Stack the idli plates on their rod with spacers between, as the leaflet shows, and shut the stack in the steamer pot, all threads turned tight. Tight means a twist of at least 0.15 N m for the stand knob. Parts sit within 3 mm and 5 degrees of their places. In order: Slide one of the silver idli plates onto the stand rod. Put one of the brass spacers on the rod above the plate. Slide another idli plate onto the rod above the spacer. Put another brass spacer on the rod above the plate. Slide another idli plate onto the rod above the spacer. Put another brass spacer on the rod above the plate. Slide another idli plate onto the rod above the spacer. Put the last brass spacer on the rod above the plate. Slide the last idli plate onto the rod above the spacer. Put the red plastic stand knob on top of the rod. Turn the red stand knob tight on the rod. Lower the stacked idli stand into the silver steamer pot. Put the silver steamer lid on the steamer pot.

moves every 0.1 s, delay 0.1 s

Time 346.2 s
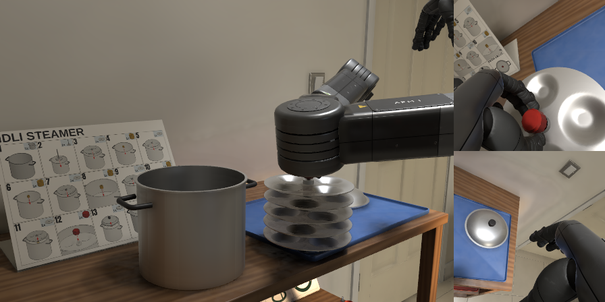C510 R619487517500600500466500594096t515488623i521606624m504606625r487607622l472604602e694479510 L544556492500600499571500430028t514478624i524434626m506437625r490460566l479461560e530524407

L503499499501556499500t501488498i499506498m500503498r500500497l500500498
L503499500501554499500t502482496i499510497m500506496l501500497
L503498500501553499500t501485497m500507497r500500497
L503498499500552499500i499511497m500508497r500500497l501499497e499498503
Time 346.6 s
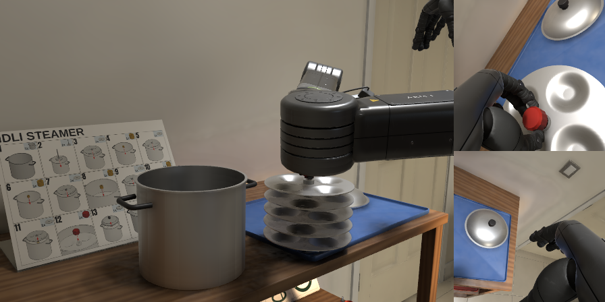C510 R619487517500600500466500594096t515488623i521606624m504606625r487607622l472604602e694479511 L544556492499600499505499400024t515474624i524433625m506437624r490460564l479461557e531520393

L502498499500552499500m500507498r500500497
L502498499500553499500r500500497l500500498
L502499499501557499500t502485496i498511497r500500497l500500498
L502499499501560500500
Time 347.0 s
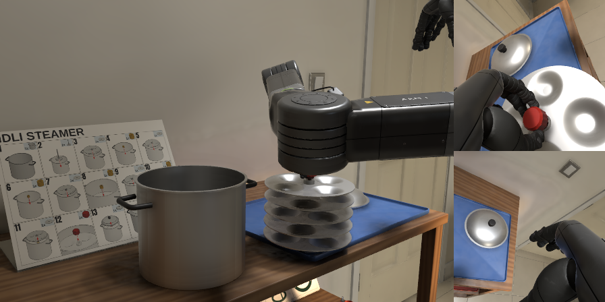C510 R619487517500600500466500594096t515488623i521606624m504606625r487607622l472604602e694479510 L545556492500600499438499421024t515474624i524433625m506438625r490460560l479460554e530521398

L502499499501561500500t502487497i498510498m500506498r500499498l500499498
R502499499 L501499499500557500500t501493499i499506499m500503499l500500499
L501499498500546500500t500499500i500501500m500501500r500500501l500500501
L501499498499528501500t500501500i500499500m500499500
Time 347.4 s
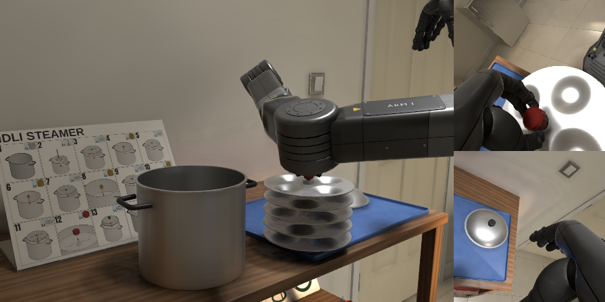C510 R619487517500600500466500594096t515488623i521606624m504606625r487607622l472604602e694479510 L545556493501600501401501488025t515475624i524433626m506437625r491459558l479460552e532526418

L500499497499501501500t500501500m500499500
L500499497499476501500t500502500i500498500m500498500
L500499497500456501500t500502499i500498499m500498499e491497456
L500499498500444501500t500504500i500496499m500493499r500500502l500500501
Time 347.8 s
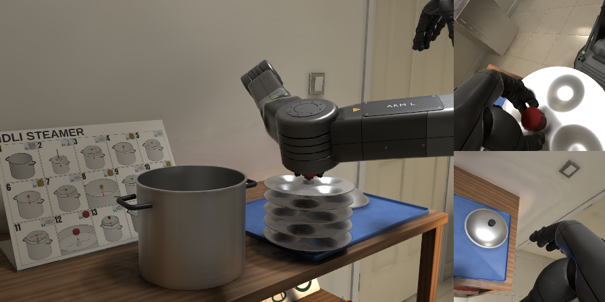C510 R620487517500600500466500594096t515488623i521606624m504606625r487607622l472604602e694479510 L545556493500600500401500484030t514477624i524430626m506433626r491460559l479460554e533526421

L500498499501440500500t501502500m500493499l500501504
L501498500501440500500m500495499
L502498500501442500500m500498500r500500502l500501504
L503498500501444500500m500501500
